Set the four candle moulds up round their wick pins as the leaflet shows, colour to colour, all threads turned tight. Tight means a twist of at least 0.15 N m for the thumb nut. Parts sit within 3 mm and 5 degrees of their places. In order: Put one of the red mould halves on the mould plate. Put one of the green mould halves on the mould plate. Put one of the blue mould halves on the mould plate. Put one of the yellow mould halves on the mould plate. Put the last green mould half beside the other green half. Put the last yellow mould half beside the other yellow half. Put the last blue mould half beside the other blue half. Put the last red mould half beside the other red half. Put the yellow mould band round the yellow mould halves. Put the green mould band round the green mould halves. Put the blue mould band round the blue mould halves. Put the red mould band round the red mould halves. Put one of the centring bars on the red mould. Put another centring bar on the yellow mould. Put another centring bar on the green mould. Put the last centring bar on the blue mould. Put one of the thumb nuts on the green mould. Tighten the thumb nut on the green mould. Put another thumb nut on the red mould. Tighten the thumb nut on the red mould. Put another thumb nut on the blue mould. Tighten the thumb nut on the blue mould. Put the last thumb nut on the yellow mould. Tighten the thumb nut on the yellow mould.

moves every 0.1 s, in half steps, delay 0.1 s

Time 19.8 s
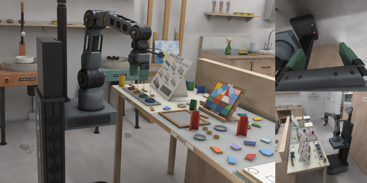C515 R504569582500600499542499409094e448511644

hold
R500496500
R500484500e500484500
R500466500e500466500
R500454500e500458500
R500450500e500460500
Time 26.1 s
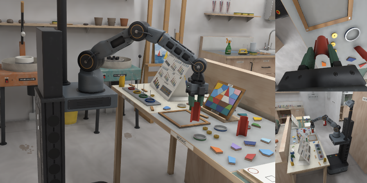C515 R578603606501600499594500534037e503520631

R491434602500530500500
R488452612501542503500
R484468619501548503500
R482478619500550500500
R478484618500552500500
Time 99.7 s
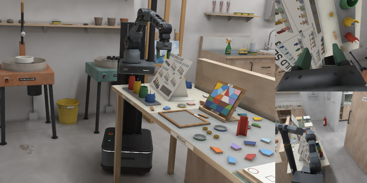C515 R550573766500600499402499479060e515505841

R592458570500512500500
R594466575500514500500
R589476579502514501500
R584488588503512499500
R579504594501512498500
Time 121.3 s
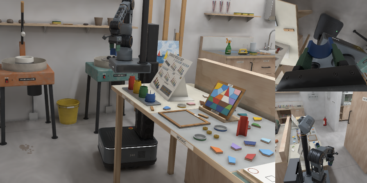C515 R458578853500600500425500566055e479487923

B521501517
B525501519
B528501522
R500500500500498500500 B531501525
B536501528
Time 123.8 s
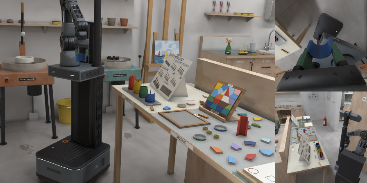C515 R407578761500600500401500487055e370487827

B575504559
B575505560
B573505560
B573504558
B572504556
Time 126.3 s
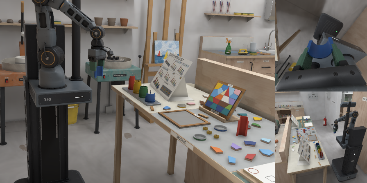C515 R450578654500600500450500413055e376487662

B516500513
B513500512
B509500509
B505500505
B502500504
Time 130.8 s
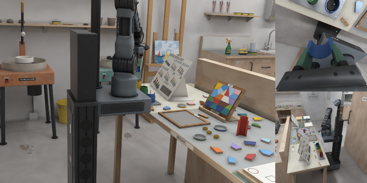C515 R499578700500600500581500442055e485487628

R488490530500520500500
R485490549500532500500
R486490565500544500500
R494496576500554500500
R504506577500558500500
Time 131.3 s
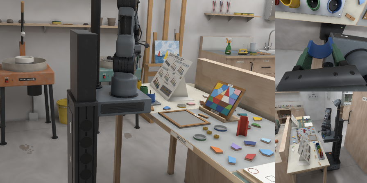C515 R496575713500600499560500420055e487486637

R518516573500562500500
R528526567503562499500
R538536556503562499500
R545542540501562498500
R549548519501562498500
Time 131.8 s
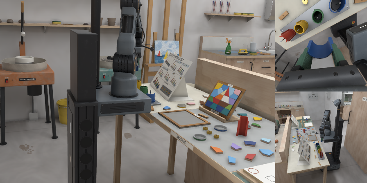C515 R503582731499600500506500400055e490488658

R549554501501560498500
R547554484500562500500
R545552472500562500500
R542554464501562498500
R538554459499560497500
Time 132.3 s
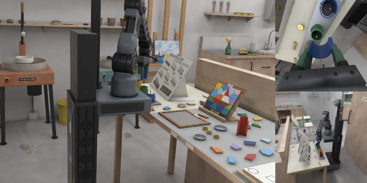C515 R515596729499600500449500414055e496492667

R536558458498560499500
R533564459500560500500
R527568462501552498500
R520566467499540497500
R512554482498522499500
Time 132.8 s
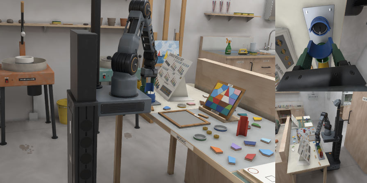C515 R524614718500600500412500453055e503495672

R504542493
R501522498
hold
hold
hold
hold
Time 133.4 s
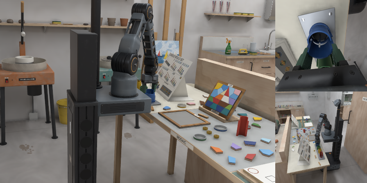C515 R525622716500600500409500458055e506499678

R501500498500502500500
R501504494500504500500
R502506492501506498500
R502504492
R503504490500502500500
R505504491
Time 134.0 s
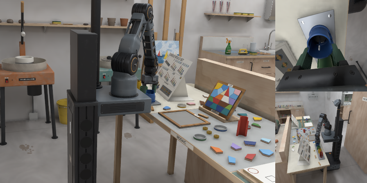C515 R526623715501600500408501461055e507499678

R503506495
R501508498
R499510497
R501510498
R500510500
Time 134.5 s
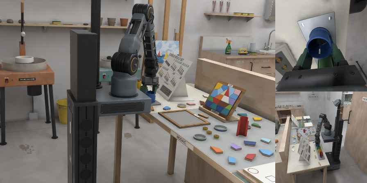C515 R526624714500600500408501461055e508500679

R501510498
R501506498
R500500500
hold
hold
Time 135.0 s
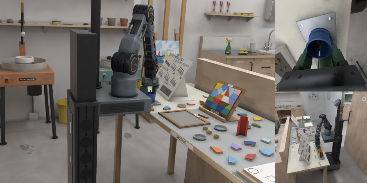C515 R526626714501600500408501461055e508501680

hold
hold
hold
R501500498500500500511
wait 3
R500498500
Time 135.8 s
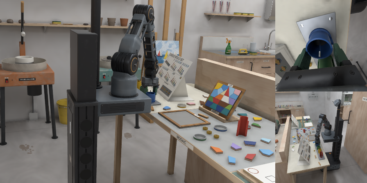C515 R526626714500600500408500461066e508501680

R497484501
R496468503
R506464492499502502500
R518472475499502502488
R534478453500504500500
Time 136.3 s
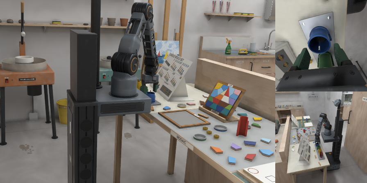C515 R526620713500600500408500462066e506498676

R549480433500504500500
R559480418500506500500
R567480409500508500500
R571480404498510499500
R573482405498510499500
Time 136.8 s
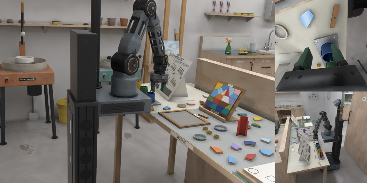C515 R540615694499600500406500467054e510493662

R573484405498510499500
R575486406498510499500
R577488407498510499500
R580488409500510500500
R584490411500510500500
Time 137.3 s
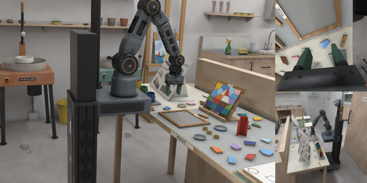C515 R560610668499600500403499476054e515492650

R586492415498510499500
R590496416498510499500
R590498416498510499500
R592498417498510499500
R593498418499510497500
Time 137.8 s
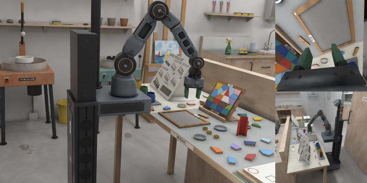C515 R584608645499600500401499486054e527497641

R593500418499512497500
R592500420498512499500
R592500420498510499500
R592502420500508500500
R593504418500508500500
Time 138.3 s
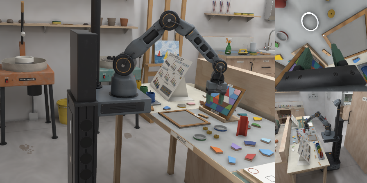C515 R608607622500600500400500496054e541508631

R591504419499508497500
R582504426499508497500
R572506437498508499500
R555512452
R537518470
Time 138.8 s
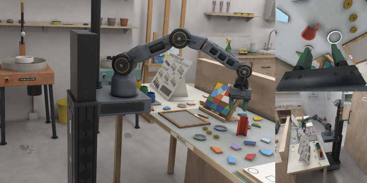C515 R629608603499600501400499503054e555529621

R517512484
R506504497501502498500
R502500501
hold
hold
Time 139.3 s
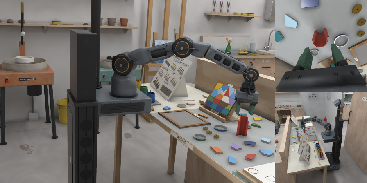C515 R636610597500600501400500506054e558537619

hold
R496512495498492499500
R494524490498486499500
R495530493
R499530497500498500472
R500520500
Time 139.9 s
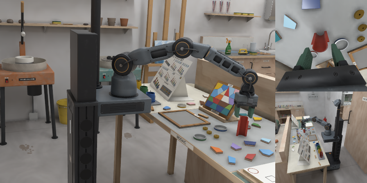C515 R635614596500600500400500499054e558538618

hold
hold
hold
hold
hold
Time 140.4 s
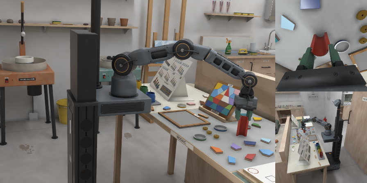C515 R635617596500600500400500499039e559539618

hold
hold
R500480500
R500458500
R500430504
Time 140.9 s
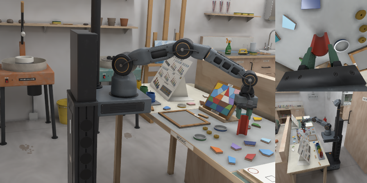C515 R635614596500600500400500499037e558538618

R498412517
R484412548
R469428579
R460446596
R451462605
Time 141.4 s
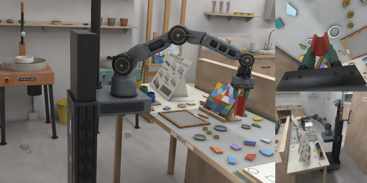C515 R631593608501600499400501499037e552523624

R445474607
R443478608
R441482607
R439486606
R440488604
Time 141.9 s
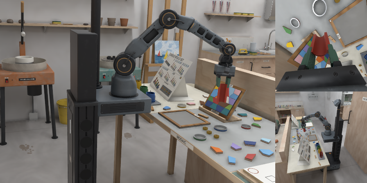C515 R615587638501600500400501499037e539505637

R440488604499500502500
R437490605
R436492607
R435492606502496501500
R436492602502492501500
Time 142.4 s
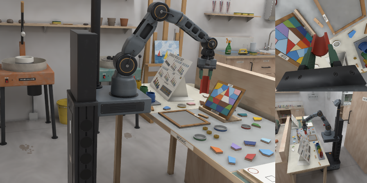C515 R598584667501600499400501499037e526497648

R436492602502488501500
R436494604502486501500
R436496604499482502500
R435496606500480500500
R434496603502480501500
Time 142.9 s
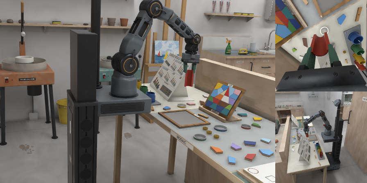C515 R580582695500600499401500485037e517494656

R432496602502480501500
R434496603502480501500
R433498605502482501500
R432500602502482501500
R430500601500482500500
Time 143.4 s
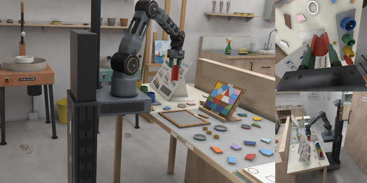C515 R562581724500600500405500467037e512495665

R430500601500488500500
R429502603502494501500
R430502601
R431502599
R427506599
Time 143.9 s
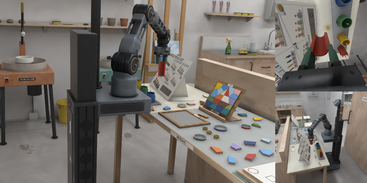C515 R543581751500600500408500460037e508500679

R425508598
R426508596500500500500
R423510597
R421514594
R417518587
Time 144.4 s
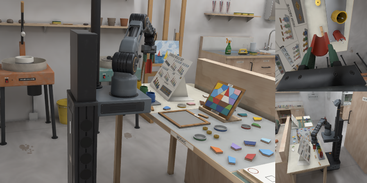C515 R522583778500600500408500460037e502514696

R414528576
R412540559
R420556523
R436568488
R459574462
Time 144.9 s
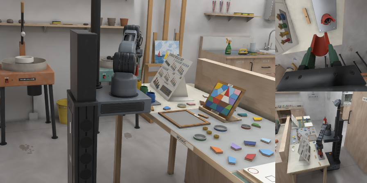C515 R499594792500600500408500460037e493531709

R480574453
R492562464
R499542481
R501522494
hold
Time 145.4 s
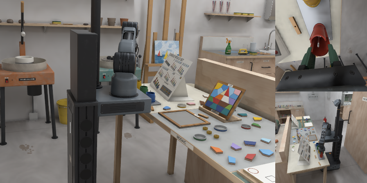C515 R494610784500600500408500460037e490526707

hold
hold
R501502498
R503504495499498502500
R505504491501498503500
R506502492
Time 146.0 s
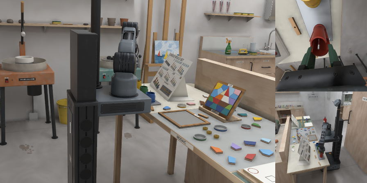C515 R495611784499600500409500460037e491526707

R505502491
R504506493
R502508496
R501508498
R500510500
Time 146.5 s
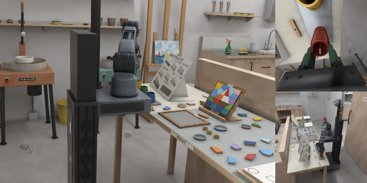C515 R496612782499600501409499459037e491525706

R500510500
R500510500
R501508498
hold
R500500500
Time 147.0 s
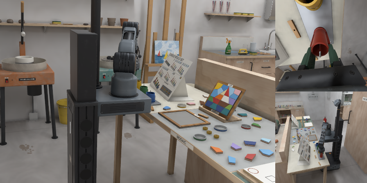C515 R496614782499600501409499459037e491526707

hold
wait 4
R501500498500500500511
hold
hold
hold
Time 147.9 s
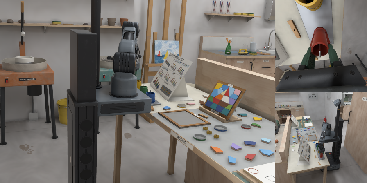C515 R496614782499600501409499459037e491526707

hold
hold
R500498500
R498482504
R498464504
R506464489501500498500
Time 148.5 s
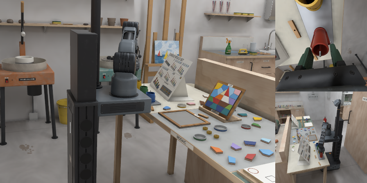C515 R496613782499600501409499459048e491525707

R520472470501500498522
R540476446
R553478426499498502500
R561480410499490502500
R568482402500482500500
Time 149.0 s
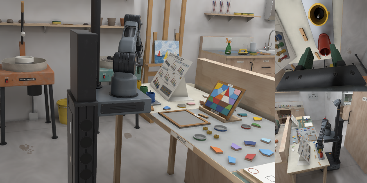C515 R503605771499600501409500459051e494514698

R570484399498478499500
R571484397498476499500
R571486397498474499500
R572490395498472499500
R575504397500472500500
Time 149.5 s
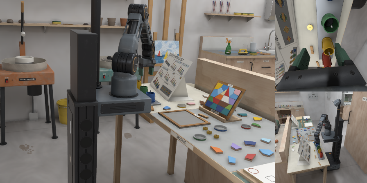C515 R522601744499600501419500441070e501499680

R579518404500472500500
R586532415498470499500
R591544424498470499500
R595550433498472499500
R597554436498472499500
